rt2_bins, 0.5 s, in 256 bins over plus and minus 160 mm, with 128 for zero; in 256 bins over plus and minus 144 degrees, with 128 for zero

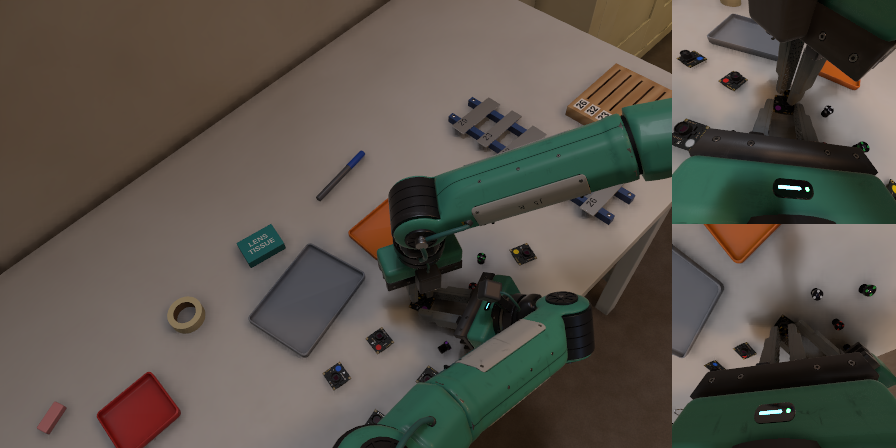R 684 -78 36, -1 1 -100, -38 -93 -1, 13. L 662 -84 16, 82 34 -46, 38 -93 0, 31. Camera 360 204 870, 51 -26 -82, -62 -77 -13

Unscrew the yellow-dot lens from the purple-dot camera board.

0 128 128 128 128 127 185 227 128 128 128 128 128 128 207
